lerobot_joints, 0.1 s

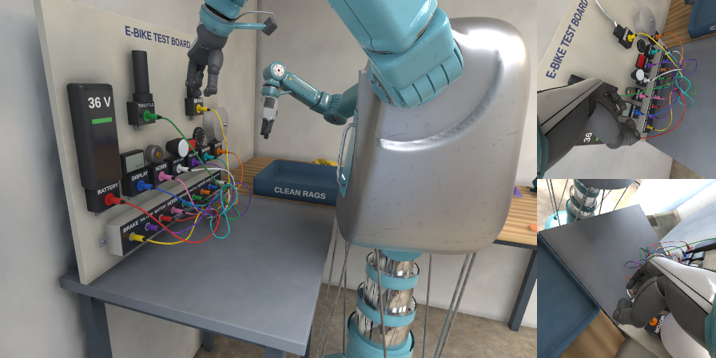R joints 50 53 -27 107 -96 103 118, 438 -313 241, 18 -29 -94, -13 94 -31, 12, tips 17 28 106, 17 66 108, 6 44 74. L joints 146 48 -120 124 93 -58 37, 437 165 390, 6 17 -98, -82 58 5, 12, tips 18 -28 106, 18 -66 107, 6 -44 74. Torso joints 339. Base. Camera 119 744 429, 27 -92 -30, -96 -29 4
{"right_j1.pos": 50.0, "right_j2.pos": 52.7, "right_j3.pos": -27.3, "right_j4.pos": 107.1, "right_j5.pos": -96.1, "right_j6.pos": 103.0, "right_j7.pos": 117.8, "right_grip.pos": 13, "right_thumb_x.pos": 17.5, "right_thumb_y.pos": 27.7, "right_thumb_z.pos": 106.3, "right_index_x.pos": 17.3, "right_index_y.pos": 66.2, "right_index_z.pos": 107.8, "right_middle_x.pos": 5.8, "right_middle_y.pos": 43.9, "right_middle_z.pos": 74.2, "left_j1.pos": 145.6, "left_j2.pos": 47.6, "left_j3.pos": -120.0, "left_j4.pos": 124.4, "left_j5.pos": 93.1, "left_j6.pos": -57.5, "left_j7.pos": 37.1, "left_grip.pos": 13, "left_thumb_x.pos": 17.7, "left_thumb_y.pos": -27.8, "left_thumb_z.pos": 106.2, "left_index_x.pos": 17.5, "left_index_y.pos": -66.2, "left_index_z.pos": 107.5, "left_middle_x.pos": 5.9, "left_middle_y.pos": -43.5, "left_middle_z.pos": 74.2, "t1.pos": 338.6, "forward.pos": 0.0, "left.pos": 0.0, "turn_left.pos": 0.0}

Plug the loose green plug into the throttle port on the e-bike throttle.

{"done": true}
